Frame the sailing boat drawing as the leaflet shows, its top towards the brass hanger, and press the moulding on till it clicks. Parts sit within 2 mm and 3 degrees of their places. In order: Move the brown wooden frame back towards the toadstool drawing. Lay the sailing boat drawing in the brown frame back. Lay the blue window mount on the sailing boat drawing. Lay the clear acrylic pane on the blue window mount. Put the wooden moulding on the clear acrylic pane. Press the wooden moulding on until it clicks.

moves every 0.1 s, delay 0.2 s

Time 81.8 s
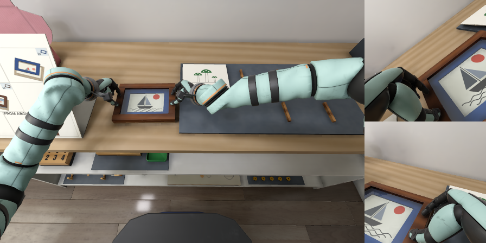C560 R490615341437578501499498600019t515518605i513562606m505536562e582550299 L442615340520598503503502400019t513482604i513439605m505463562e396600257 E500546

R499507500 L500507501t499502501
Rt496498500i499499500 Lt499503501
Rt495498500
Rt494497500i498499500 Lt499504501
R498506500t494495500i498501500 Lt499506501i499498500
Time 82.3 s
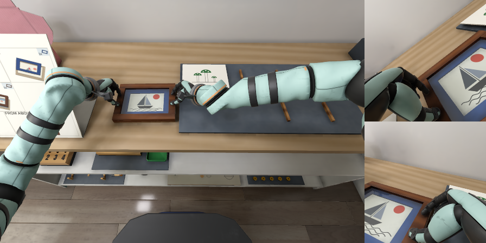C559 R490616342437577501499498600019t516518604i514562606m505536562e582551300 L442615341520598502503502400018t513481604i513439605m505463562e396600258 E500546

R498502500t493495500 L500503500
R499498499t493495500 L500499500t499507501i500498500e502504499
R500494499t493495500i498502500 L499495499t499507501i500499500
R502492498t493495500i498503500e501492500 L498492498t498507500
R508493497i500501500e505493498 L493492497t499503500
R513496498t502501500i501500500e509496496 L489495497t500498499
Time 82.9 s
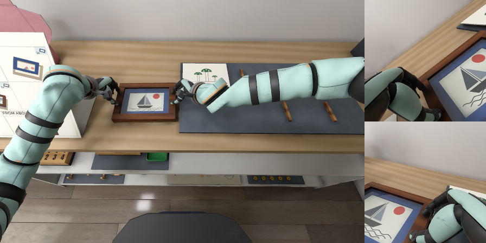C560 R490614341437578501499498600022t512515604i512563605m505536562e582549298 L442614339520598502503501400023t513486605i513437605m505463563e397600256 E500546

R513500499t504502500e507500497 L489500498
R511503499t505503500 L491503500t501497499
R506508499 L495508500
R502511500 L499511499t500499500
R500510499 L501510499
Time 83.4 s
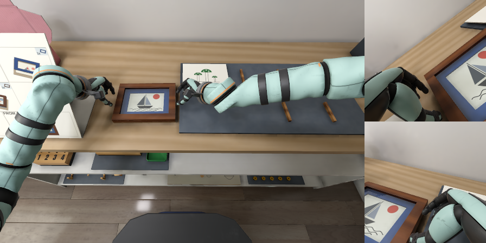C560 R496614341437578501500498600023t511514604i512564605m505536562e587548297 L437614339520598503503502400023t512486604i513437605m505463563e394599255 E500546

R499507499 L502507499
R497504499 L504504499
R496501499 L505501499
R496499499 L505499499
R497498499 L504498499
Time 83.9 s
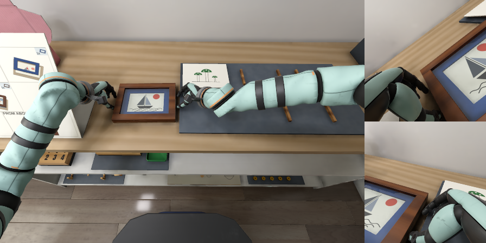C560 R495619341437578501499498600022t513515604i512564605m505536562e586552296 L437619339520598503503502400022t513485604i513437605m505463563e395601253 E500546

R498498499 L502497499
R498496499 L502496499t502500500
R498495499i501500500 L502494499
R499494498t503500501 L502493499
R499495498t504500501 Lt503500500i501500500
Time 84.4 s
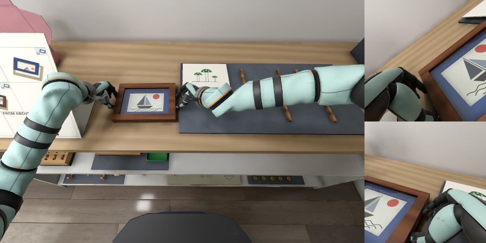C560 R494619341437578501499498600022t511515604i512564605m505536562e585552297 L438619339520598503504502400022t511485604i512436605m505463563e396601253 E500546

Lt504500501
Rt505500500
hold
Rt506500500 Lt504500500
R499500498 L502499499t505500500
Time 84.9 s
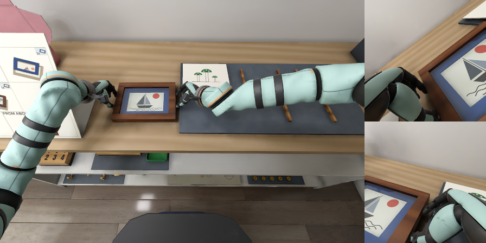C560 R494618341438578501500498600022t510515605i512564605m505536562e585551297 L438618339520598503503502400023t511485605i512436605m505463563e396601253 E500546

R499502498t507500500i502500500 L502501499
R499502499 L501502499t505500500i501501500
R499501499t506498500i501502500 L501501499t506502500i502499500
R501501499t506498500 L499500499t506503500
R504499499i500502500 L496499499i501498500
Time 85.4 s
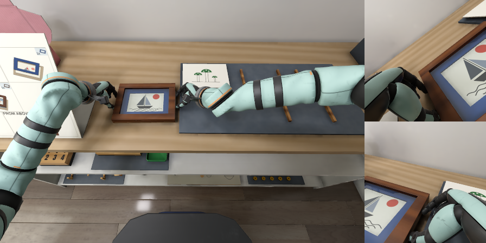C560 R495619341437578501499498600023t512515604i514564605m505536562e585552297 L438619339520598503503502400022t512485605i513436605m505463563e396601253 E500546

R504493499t504497500i499501500e502493500 L497493499t504503500i500498501
R503485498t502495500i499503500e501487501 L498485498501500500500t502505500i499497500
R501478495502500500500t498491500i499508500e502485500 L499478495503500500500t501511500i499492500
R500474491505500498500t496487500i500513500 L501474492506500500500t498514500i499488500
R500476485508501497500t496486500i500514500 L501476486511500501500t497514500i500486500
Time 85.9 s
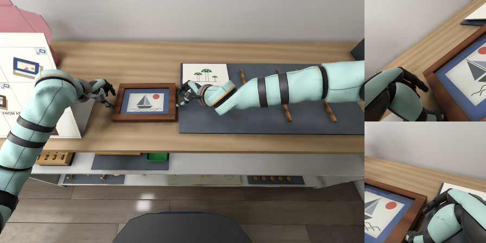C560 R496615340437578501499498600028t517511604i513567605m505536562e587550296 L436615339520598504503503400029t517489605i513433606m505463563e394600253 E500546

R499480480511501496500 L500480479516500501500t497509500i500490500
R499481477513501495500e505512497 L501482476518500500500t498504500
R499481477514502494500t499499500e505518497 L501483477518500500500
R500482477514502495500e503520497 L501483477518500500500
R499483478513501495500e501520497 L501484477518501500500
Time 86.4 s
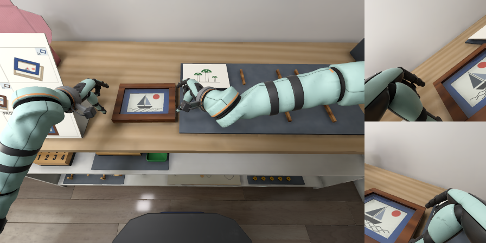C560 R496604332443580518500479598052t513495604i513583605m505536562e590548295 L437604330519594529503529404052t513505605i513416606m505463563e391602243 E500546

R499483478513501495500e498521498 L501484477517500500500
R499484479513501495500e496518499 L500485479516500501500
R499488483510501496500e495515500 L500488483514500500500
R499491488507501498500e496513499 L500491488510500500500
R500495493504501499500 L501495494505500500500
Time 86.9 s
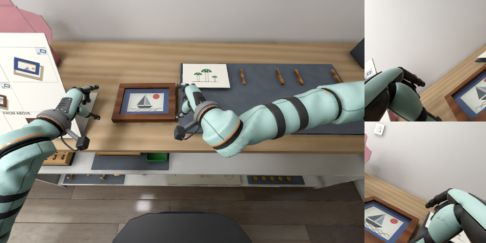C560 R496595321452579538499456590051t513496605i513583605m505536562e590558294 L437595320519580556502557418052t513505605i513417606m505463563e393608223 E500546

L501498498
hold
hold
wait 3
R502499499 L502498499
hold
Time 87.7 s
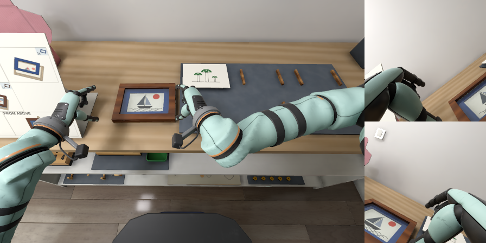C560 R496593319453577543500452587051t513496605i513583605m505536562e589561294 L437594318519577562503562422052t513505605i513417606m505463563e395609217 E500546

hold
hold
hold
hold
hold
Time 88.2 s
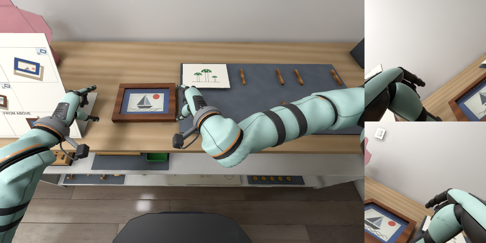C560 R496594319453577543500452588051t513496605i513583605m505536562e589561294 L437594318519577562503562422052t513505605i513417606m505463563e395609217 E500546

hold
hold
hold
hold
hold
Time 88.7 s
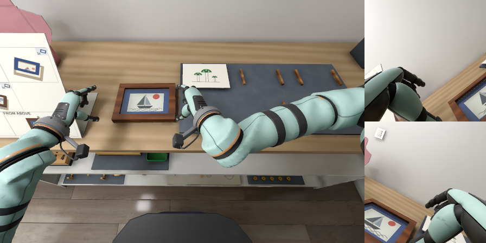C560 R496594319453577543500452588051t513496605i513583605m505536562e589561294 L437594318519577562503562422052t513505605i513417606m505463563e395609217 E500546

done
